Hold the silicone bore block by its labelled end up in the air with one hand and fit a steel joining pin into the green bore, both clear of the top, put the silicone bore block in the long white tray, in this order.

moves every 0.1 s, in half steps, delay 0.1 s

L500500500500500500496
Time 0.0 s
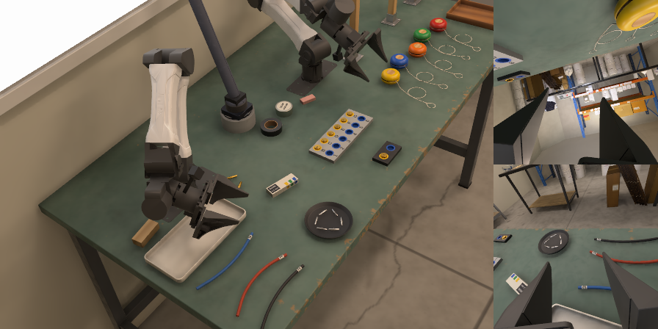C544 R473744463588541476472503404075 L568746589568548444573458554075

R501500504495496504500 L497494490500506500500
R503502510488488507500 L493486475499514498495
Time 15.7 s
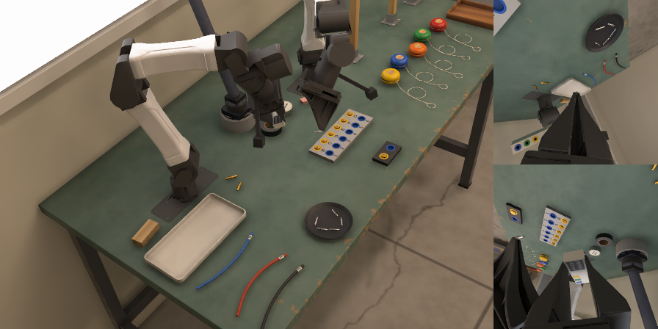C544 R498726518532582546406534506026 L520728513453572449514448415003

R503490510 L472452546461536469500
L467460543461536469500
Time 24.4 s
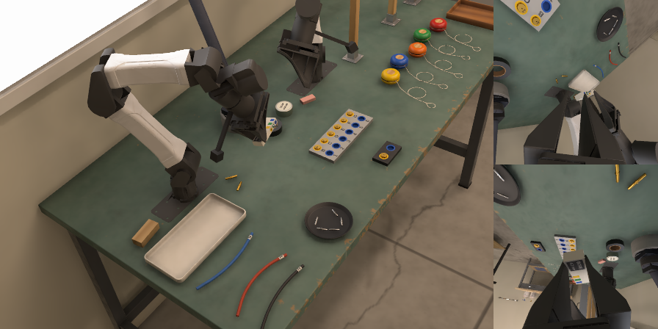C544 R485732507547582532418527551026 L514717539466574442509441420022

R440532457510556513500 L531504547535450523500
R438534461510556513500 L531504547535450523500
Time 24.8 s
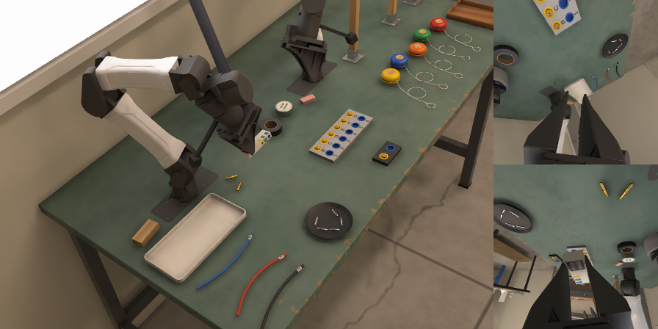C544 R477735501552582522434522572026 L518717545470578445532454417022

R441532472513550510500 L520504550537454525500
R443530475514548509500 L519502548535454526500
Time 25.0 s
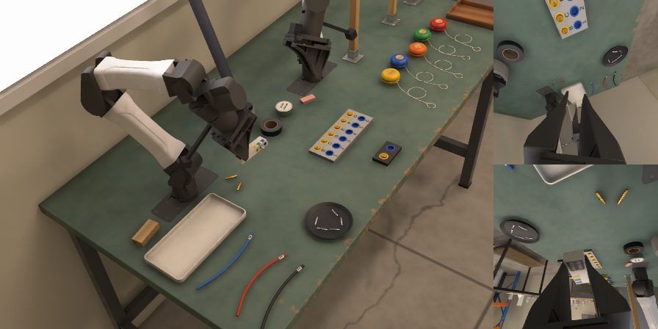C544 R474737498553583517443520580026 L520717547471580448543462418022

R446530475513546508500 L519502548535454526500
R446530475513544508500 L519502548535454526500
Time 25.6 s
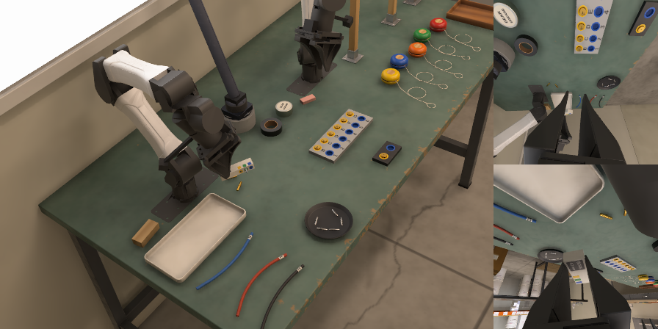C544 R462742489553585501477513596026 L526718555473586457571487431022

R451530469512544506500 L512496526520470517500
R452530466512544506500 L511494514
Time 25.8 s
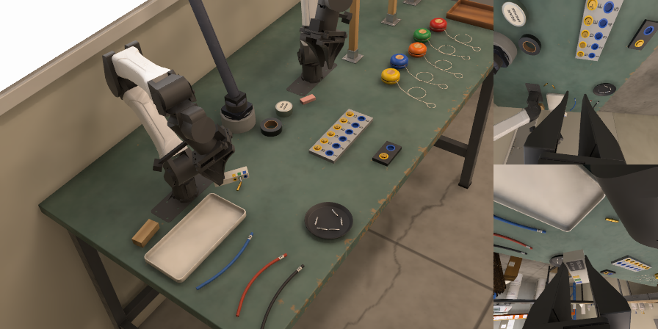C544 R458744485551586495490511599026 L528718558474587459578494437022

R450530460509546506500 L505494506506488508500
R447530453506546508500
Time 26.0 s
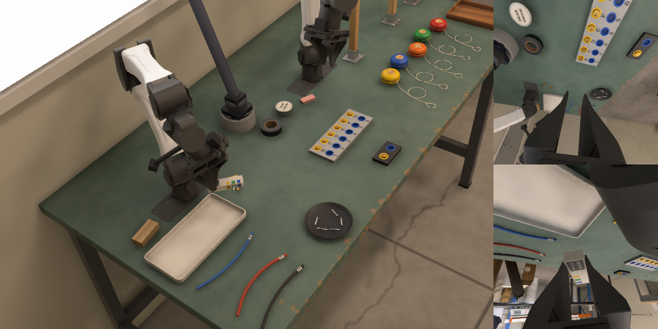C544 R454746482549587490503509600026 L529717559474588461582499442022

R445530451505548506500 L498496501
R447528450503550508500
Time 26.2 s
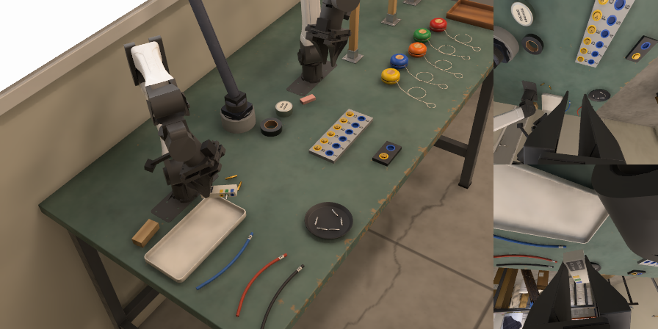C544 R450748479545588487516507598026 L529717559474588461583500444022

R444528449503552508500
R441528449503554508500
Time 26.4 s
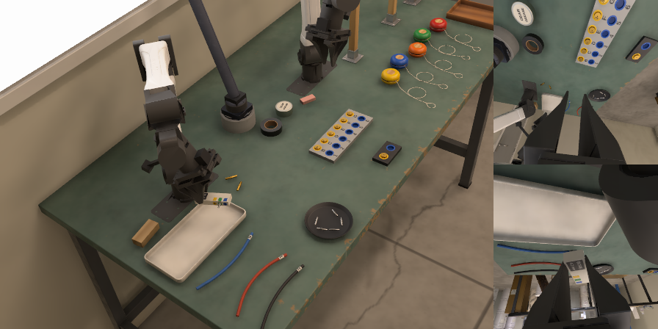C544 R446750476542589483529505596026 L529717559473588461583500444022

R443530451503554508500
R447534453503552508500
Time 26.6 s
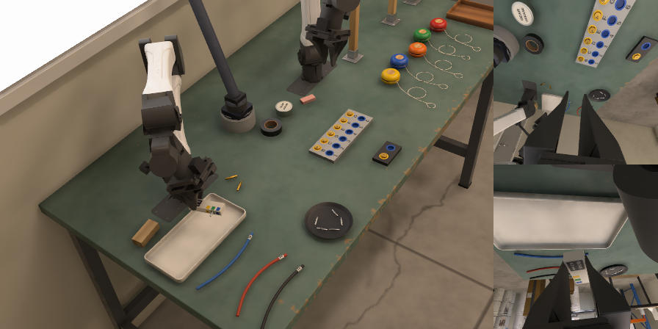C544 R442751473538590479540504591026 L529717559473588461583500444022

R455540461500544507500
R464546469502534506500
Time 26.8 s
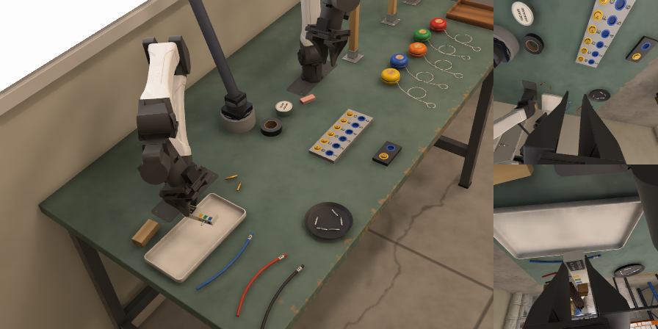C544 R438753470534591476552504586026 L529717559473588461583500444022

R476544485502524503500
R486536498504514502500
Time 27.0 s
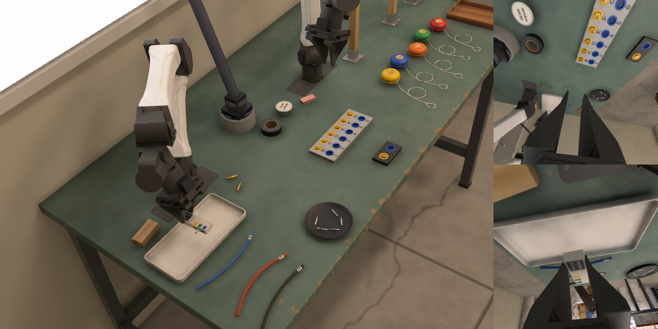C544 R436756468531591474559503581026 L529717559473588461583500444022

R491526502
hold
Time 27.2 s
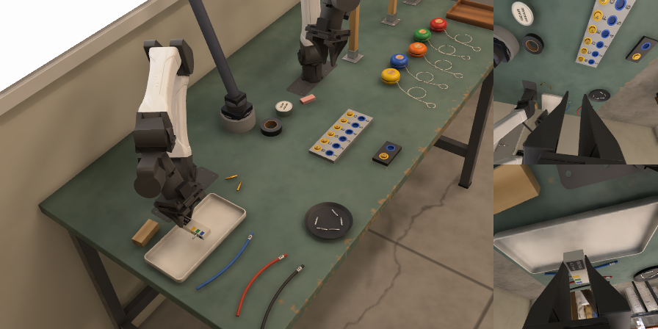C544 R435759468530592474562502578026 L529717559473588461583500444022

hold
hold
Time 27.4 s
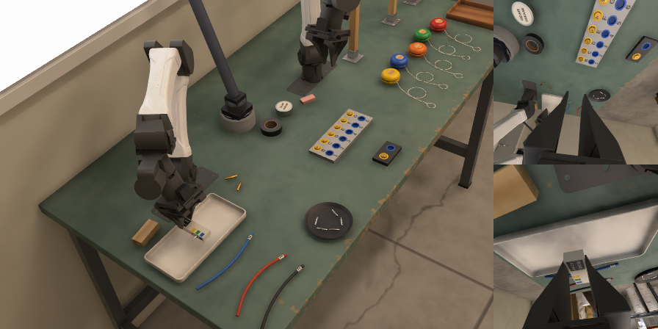C544 R435760468529592474562502578026 L529717559473588461583500444022

R492510489494502505500
R486518481490500507500
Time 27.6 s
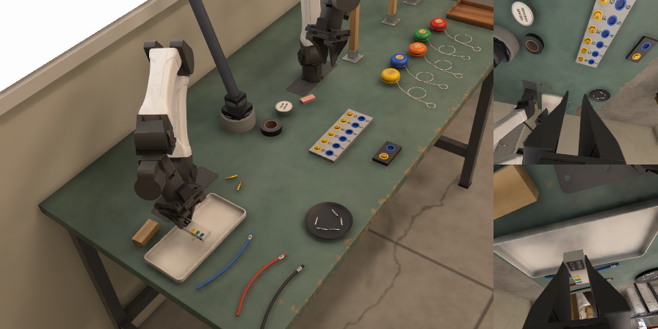C544 R435761468529592474562502578026 L529717559473588461583500444022

R481532482489500508500
R481544484
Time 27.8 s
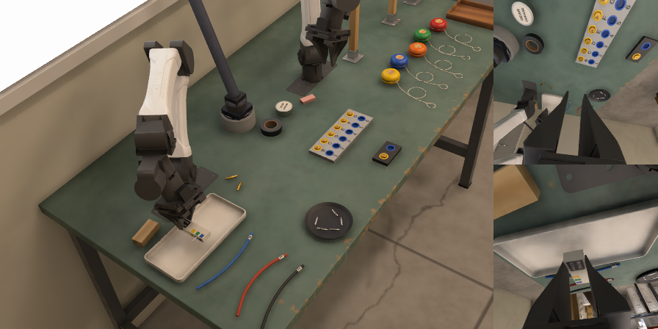C544 R434761467529592473562503578026 L529717559473588461583500444022

R482548489494500505500
R485544494496500505500
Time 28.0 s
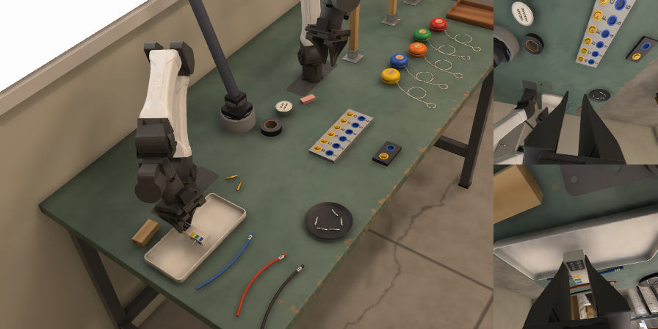C544 R433764467528592472562505578026 L529717559473588461583500444022

R490536497498500504500
R493526500500500503500
